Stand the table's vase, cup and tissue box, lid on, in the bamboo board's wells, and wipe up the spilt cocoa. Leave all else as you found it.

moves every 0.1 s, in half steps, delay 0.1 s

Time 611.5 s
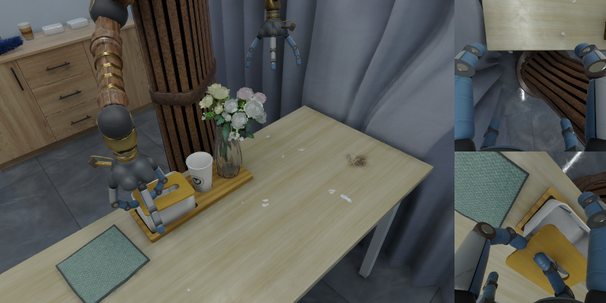C539 R426668408500600500581500559025t500479662i615500677m500524663r385500677e405558503 L540644580500596471490471405195t500610679i610500679m500390679r390500679e458559661

R491500533502494500500
R500500512
hold
Rt500506496m500484488
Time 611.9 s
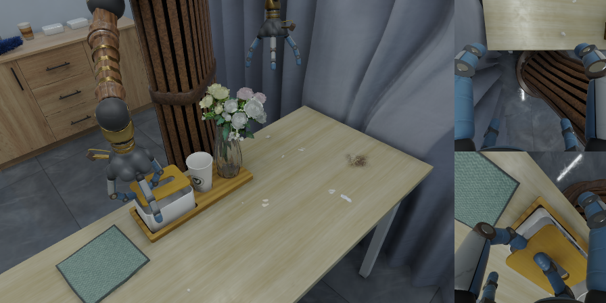C539 R424668413500600500579500561025t500479662i615500677m500524663r385500677e404556506 L540644581500596471490471405195t500610679i610500679m500390679r390500679e458559661

hold
R500506500500498502500
R500518500497496504500
R502524498497496504500
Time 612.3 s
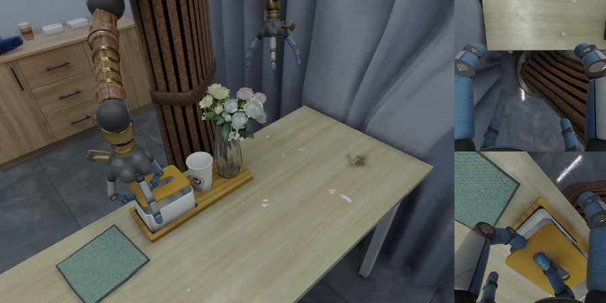C539 R424670413499600500578501562025t500478662i615500677m500523663r385500677e404556505 L540644580500596471490471405195t500610679i610500679m500390679r390500679e458559661

R503524496497498504500e514512501
R500522498497500504500
R500518500
R504512501
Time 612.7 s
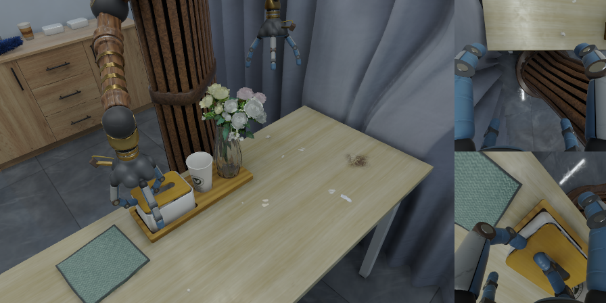C539 R424675412497600498578504563025t500478662i615500677m500523663r385500677e407559505 L540644580500596471490471405195t500610679i610500679m500390679r390500679e458558661

R505508503
R505506503
hold
hold
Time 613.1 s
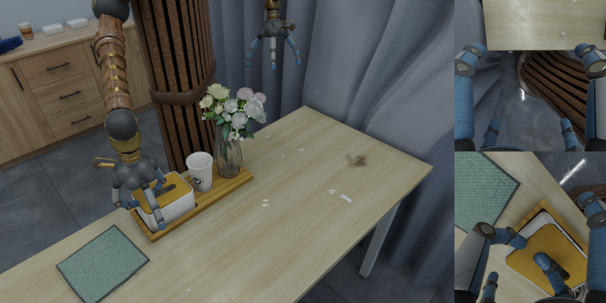C539 R424676413497600498578504563025t500478662i615500677m500523663r385500677e407559505 L540644580500596471490471405195t500610679i610500679m500390679r390500679e458558661

Rt500506497m499485489
Rt500503499m500493495
Rt500500499m500501500
Rt500499499
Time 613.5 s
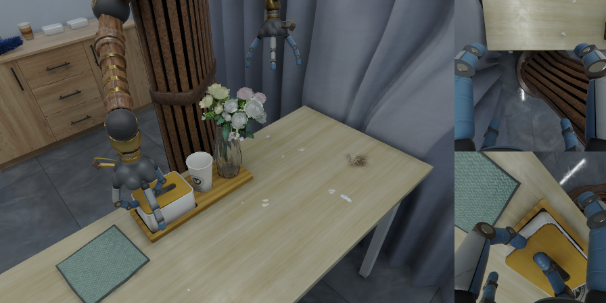C539 R424676413497600498578504563025t500478663i615500677m500523663r385500677e407559505 L540644580500596471490471405195t500610679i610500679m500390679r390500679e458558661

Rt500498500m500502500
Rt500496500i506500497m500504500r494500497
Rt500495501i518500491m500504500r483500491
Ri520500489r483500491
